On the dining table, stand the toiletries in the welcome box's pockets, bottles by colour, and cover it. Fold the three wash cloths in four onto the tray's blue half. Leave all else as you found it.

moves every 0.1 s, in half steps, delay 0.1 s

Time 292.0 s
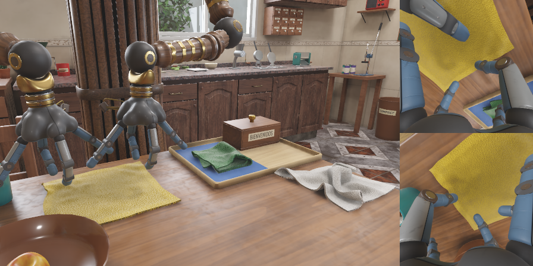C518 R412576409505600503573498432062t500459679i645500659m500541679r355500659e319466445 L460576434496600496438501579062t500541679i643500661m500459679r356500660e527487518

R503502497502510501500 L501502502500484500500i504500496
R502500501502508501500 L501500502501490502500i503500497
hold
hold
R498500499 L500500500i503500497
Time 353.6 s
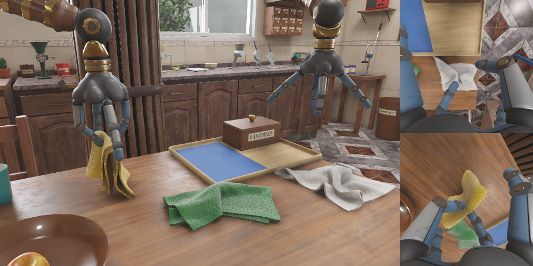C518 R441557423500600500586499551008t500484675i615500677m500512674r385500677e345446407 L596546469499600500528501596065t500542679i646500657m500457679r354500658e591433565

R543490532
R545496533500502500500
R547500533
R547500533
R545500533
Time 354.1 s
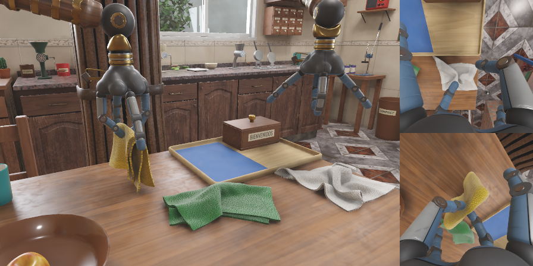C518 R453554432500600500587500550008t500484675i615500677m500512674r385500677e357452406 L596546469499600500528501596065t500542679i646500657m500457679r354500658e591433565

R546500531
R545500533501502498500
R545500533
R542502530
R540504527
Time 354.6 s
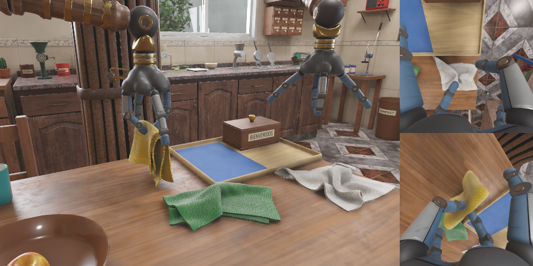C518 R467555440500600501587499549008t500484675i615500677m500512674r385500677e370458409 L596546469499600500528501596065t500542679i646500657m500457679r354500658e591433565

R537504524
R536504522
R535504524
R535504524
R535504524499500498500e544508507
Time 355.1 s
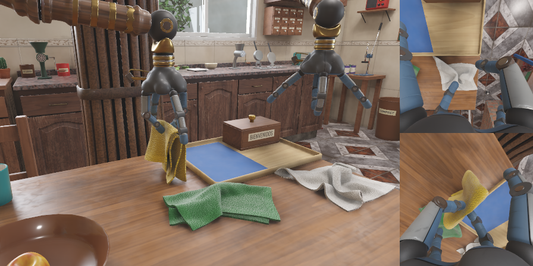C518 R478556447500600501587499549008t500484675i615500677m500512674r385500677e382463412 L596546469499600500528501596065t500542679i646500657m500457679r354500658e591433565

R533508523
R534508521
R534510521
R534512521
R530514520
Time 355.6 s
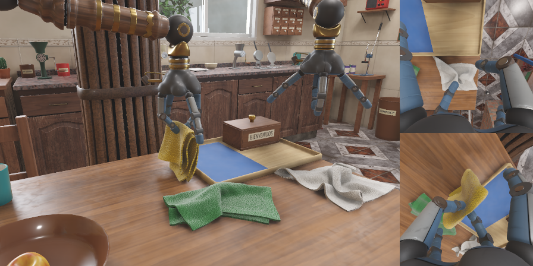C518 R488559453501600500587499549008t500484675i615500677m500512674r385500677e393466415 L596546469499600500528501596065t500542679i646500657m500457679r354500658e591433565

R528514518
R528516518
R526520517
R526520517
R526520517
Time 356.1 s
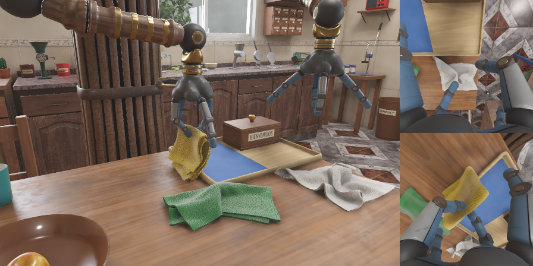C518 R497564458501600500587499549008t500484675i615500677m500512674r385500677e403469420 L596546469499600500528501596065t500542679i646500657m500457679r354500658e591433565

R526520517
R525518515
R525518515
R523516514e535500516
R523518516
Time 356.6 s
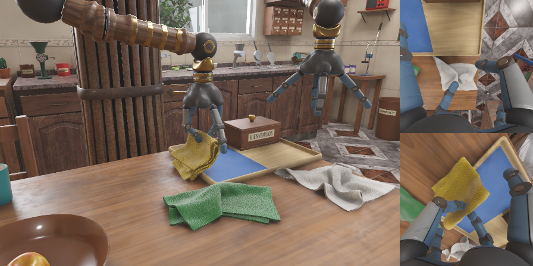C518 R505570462501600500587499549008t500484675i615500677m500512674r385500677e411472425 L596546469499600500528501596065t500542679i646500657m500457679r354500658e591433565

R523518514
R523518516
R523516516
R525514515
R523514514
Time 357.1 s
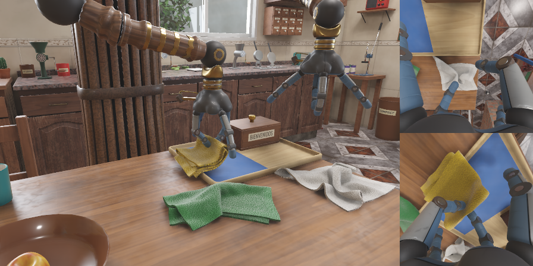C518 R513576467500600500587499549008t500484675i615500677m500512674r385500677e421472431 L596546469499600500528501596065t500542679i646500657m500457679r354500658e591433565

R521514514
R521514514
R523512514
R523510516
R521510516
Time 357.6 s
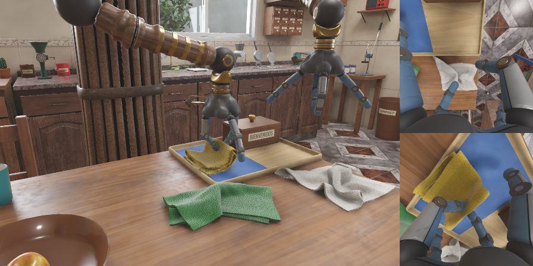C518 R520580470500600500587499549008t500484675i615500677m500512674r385500677e427473436 L596546469499600500528501596065t500542679i646500657m500457679r354500658e591433565

R517510513
R516508510e530492512
R512504509
R507502504m500491495
R503500503
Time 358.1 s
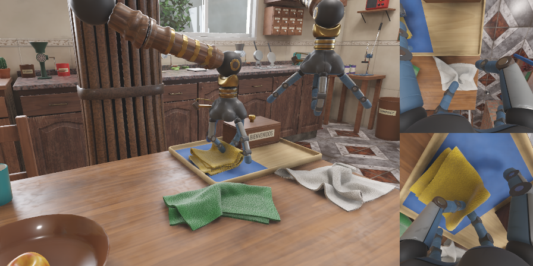C518 R525583474501600500587499549008t500484675i615500677m500512674r385500677e434472440 L596546469499600500528501596065t500542679i646500657m500457679r354500658e591433565

hold
hold
hold
hold
R501500504
R505504505
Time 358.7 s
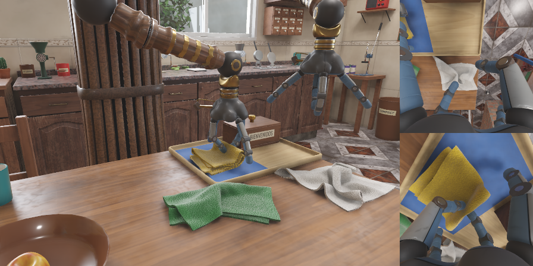C518 R526583474501600500587499549008t500484675i615500677m500512674r385500677e435471440 L596546469499600500528501596065t500542679i646500657m500457679r354500658e591433565

R507506506
R509504506499500502500
R507504506
R507504506
R505502503t500502499i508500496m500496498r492500496
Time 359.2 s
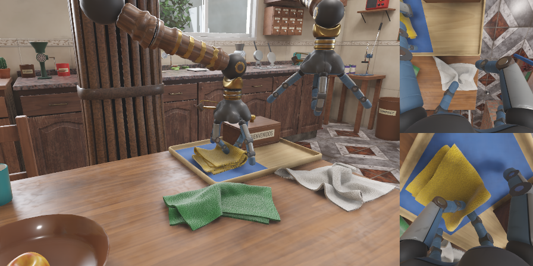C518 R529585475500600500587500549008t500484675i615500677m500512674r385500677e438471443 L596546469499600500528501596065t500542679i646500657m500457679r354500658e591433565

R503498503t500496502i521500489m500505502r479500489
R503498503t500490503i524500486m500513504r476500486
R503498505t500492503i521500485m500512504r479500485
R501498504t500489503m500514503r489500491
R501498502t500493502i508500493m500505501r492500493
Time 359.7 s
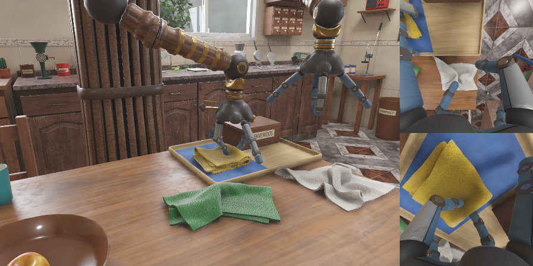C518 R530585476500600500587500549028t500476678i640500662m500523678r360500662e440471445 L596546469499600500528501596065t500542679i646500657m500457679r354500658e591433565

R503496503t500489501m500507500
R503496505t500494501m500502500
R501498504t500490500m500506500
R501498504t500494500m500503500
R503498503t500491499m500506500
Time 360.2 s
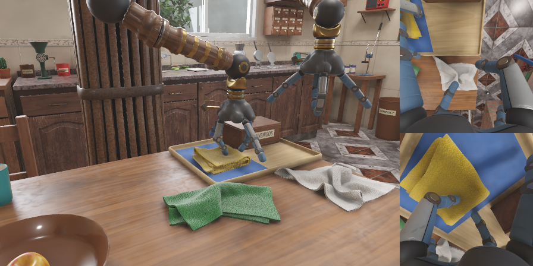C518 R532585477500600500587500549050t500463679i646500657m500532679r354500657e442470446 L596546469499600500528501596065t500542679i646500657m500457679r354500658e591433565

R501498502t500495499
R499494502t500494499m500506500
R499490502t500497500
R498484499t500500501
R498478499t500504501
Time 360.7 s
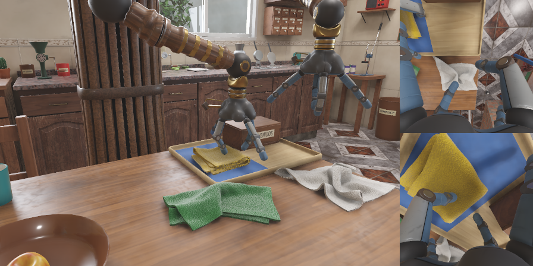C518 R533583478500600500587500549063t500456679i646500657m500538679r354500657e442470445 L596546469499600500528501596065t500542679i646500657m500457679r354500658e591433565

R500472500t500505500
R500470500
R497468497
R494468490500502500500t500499500m500502500
R489466480500506500500e492488475
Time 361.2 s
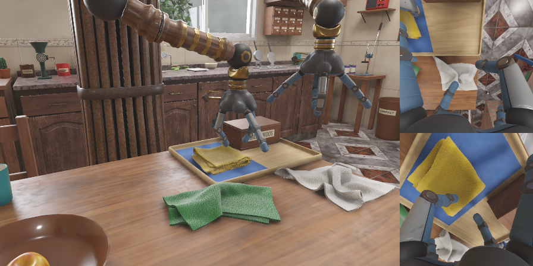C518 R533576477500600500587500549059t500461679i646500657m500539679r354500657e441469443 L596546469499600499528501596065t500542679i646500657m500457679r354500658e591433565

R483462471500512500500
R475464456500520500500
R468470448501524502500
R466474443501524502500
R466474443500524500500
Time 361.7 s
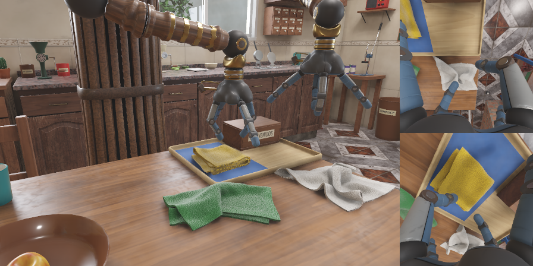C518 R527567466500600501594500534062t500459679i646500657m500541679r354500657e433468434 L596546469499600499528501596065t500542679i646500657m500457679r354500658e591433565

R466474443500524500500e462500471
R467474446499524502500e466496472
R467476444499522502500e465498476
R466476443500522500500e462500479
R466474443499524502500e463498482
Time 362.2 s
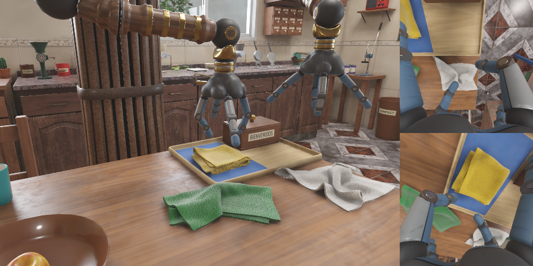C518 R518560450500600501599500512062t500459679i646500657m500541679r354500657e419469426 L596546469499600499528501596065t500542679i646500657m500457679r354500658e591433565

R466476443499524502500e467498483
R468482442500524500500e467498485
R468486440498524499500
R469494438498522501500
R471502436499520502500
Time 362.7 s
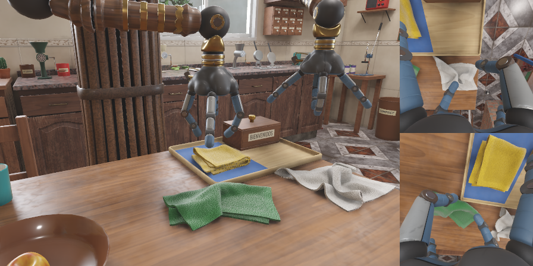C518 R510555433500600500599500488062t500459679i646500657m500541679r354500657e407469422 L596546469499600499528501596065t500542679i646500657m500457679r354500658e591433565

R473508437500520500500
R473510437500520500500
R475512438500520500500
R476512436500520500500e490494491
R475510438498520499500e490494489
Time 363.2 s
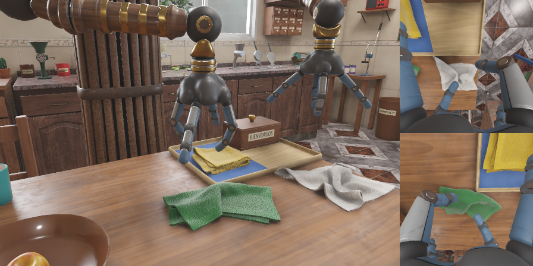C518 R503558415500600501595500469062t500459679i646500657m500541679r354500657e400470421 L596546469499600499528501596065t500542679i646500657m500457679r354500658e591433565

R474510435498522499500e490496491
R473510437500522500500
R473510437500520500500
R478510444498518499500
R481508456498514499500
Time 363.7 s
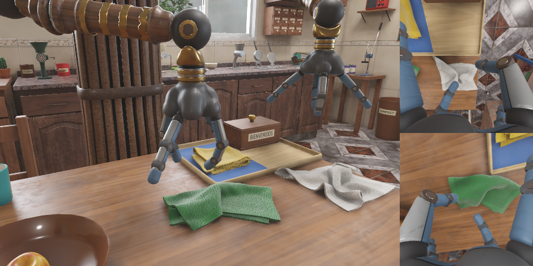C518 R496561397500600501587501451062t500459679i646500657m500541679r354500657e396469419 L596546469499600500528501596065t500542679i646500657m500457679r354500658e591433565

R486504467498510499500
R489502478498508499500
R492500490
hold
hold
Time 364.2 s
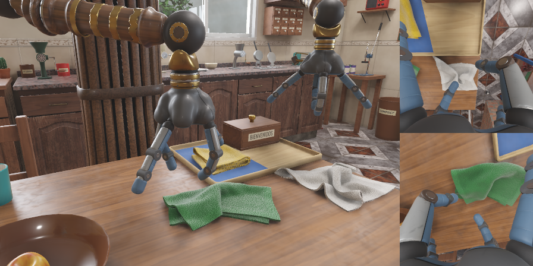C518 R494563390500600500583500444062t500459679i646500657m500541679r354500657e395469418 L596546469499600499528501596065t500542679i646500657m500457679r354500658e591433565

hold
R498498501500498500500 L491500494500498500500t500499500m500501500
R498498499500494500500 L486504484t500495498i497500503m500507498r503500502
R497500497500492500500 L479510472501498498500t500499500i500500501m500502500r500500499
R495500495500490500500 L471512461501496498500t500495499i497500503m500508498r502500502
R495500495500486500500 L464516449500494500500t500501501i501500499m500498501r498500498
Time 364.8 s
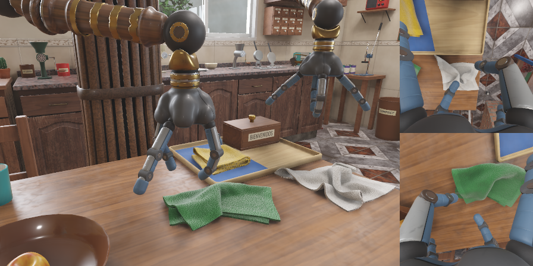C518 R494563390500600500585500447062t500459679i646500657m500541679r354500657e395469418 L593547465500600500526500597058t500540678i645500658m500461678r356500659e590435562

R493498494500484500500 L459520444500492500500t500497499i499500500m500504499r500500501e490522435
R493498494500484500500 L456522441501494498500t500502501i504500496m500496501r499500499
R495498495500484500500e507486488 L458520441501494498500
R495500495500484500500 L456522441498494499500i505500496r499500499
R495498495500484500500 L458520441498494499500i505500496
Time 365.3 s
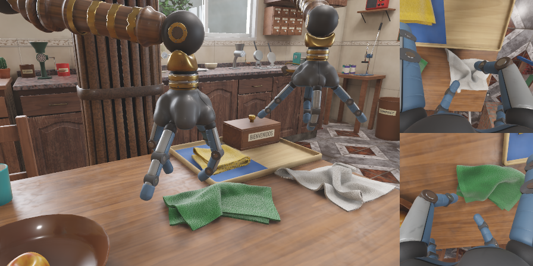C518 R493563388500600500592500460062t500459679i646500657m500541679r354500657e395467416 L583553450500600501520499598058t500539679i642500661m500461678r355500658e587441545

R495498495501484498500 L457522443500492500500
R495498495501484498500 L458520441499492498500i501500499e474518429
R493500494500484500500 L456520441499494498500i501500499e474516429
R493500494500484500500 L458520441498494499500e469518430
R495500495500484500500 L458522441498494499500
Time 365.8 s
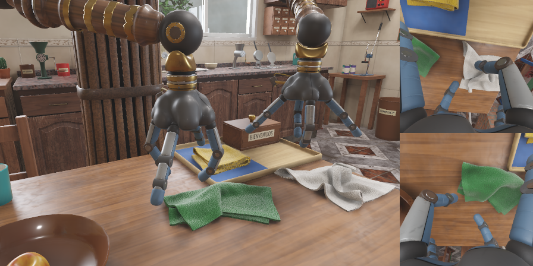C518 R493563386500600500597500476062t500459679i646500657m500541679r354500657e395465414 L572560433500600501513499599061t500540679i645500659m500460678r354500657e581447528

R495498495500484500500 L456520441498494499500
R495498495500482500500 L456520441498494499500
R495498495500484500500 L458522441501494498500
R495498495500484500500 L458522441499494498500e454508426
R495500495500484500500 L459522444498494499500e453506429
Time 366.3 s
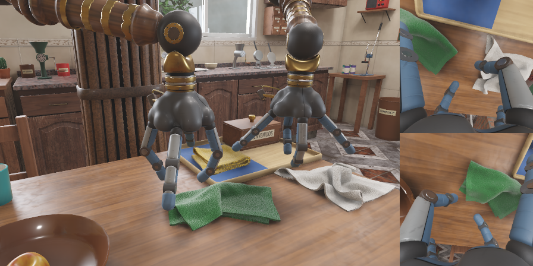C518 R492563385500600500600500492062t500459679i646500657m500541679r354500657e395463412 L560567416500600501507499600061t500540679i645500659m500460678r354500657e570452510

R495498495500484500500 L465524453498494499500
R495498497500484500500 L469526463
R495498495500484500500 L475526469
R495500495500484500500 L478526473
R495498495500484500500 L478526475
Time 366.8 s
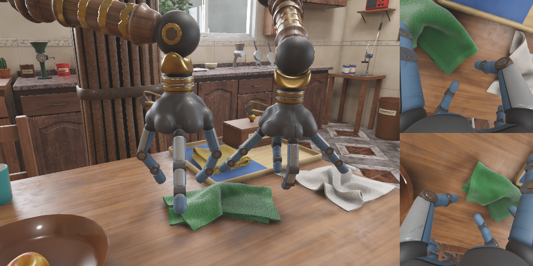C518 R491564383499600500600500508062t500459679i646500657m500541679r354500657e395461411 L551574403500600501503499600061t500540679i645500659m500460678r354500657e558454495

R497498495498484499500 L477528477
R497500495498484499500 L480528480
R495500495500484500500 L485528486
R495498495500486500500e511488490 L491522494
R497498497500488500500 L494516498
